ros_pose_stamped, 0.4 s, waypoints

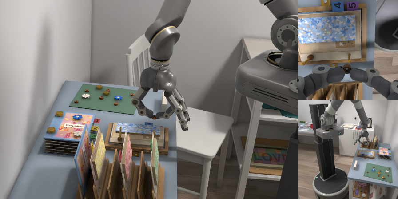R 339 313 121, 0 0 -100, -88 -47 0, 8, tips 0 -18 158, 30 101 174, 0 13 160, -30 100 174. Base. Camera -428 1441 866, 51 -73 -45, -79 -60 7
pose: {position: {x: 0.3391, y: 0.3126, z: 0.1212}, orientation: {x: -0.859, y: 0.512, z: -0.001, w: 0.000}}
gripper: {position: 0.0078}
thumb: {thumb_x: 0.0000, thumb_y: -0.0185, thumb_z: 0.1579}
index: {index_x: 0.0303, index_y: 0.1011, index_z: 0.1736}
middle: {middle_x: 0.0000, middle_y: 0.0126, middle_z: 0.1600}
ring: {ring_x: -0.0303, ring_y: 0.1002, ring_z: 0.1737}
base: {forward: 0.0000, left: 0.0000, turn_left: 0.000}

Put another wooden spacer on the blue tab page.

pose: {position: {x: 0.3316, y: 0.3152, z: 0.1058}, orientation: {x: -0.858, y: 0.513, z: 0.002, w: -0.002}}
gripper: {position: 0.0000}
thumb: {thumb_x: 0.0000, thumb_y: -0.0169, thumb_z: 0.1563}
index: {index_x: 0.0303, index_y: 0.1014, index_z: 0.1734}
middle: {middle_x: 0.0000, middle_y: 0.0088, middle_z: 0.1580}
ring: {ring_x: -0.0303, ring_y: 0.1006, ring_z: 0.1736}
base: {forward: 0.0004, left: 0.0000, turn_left: 0.001}
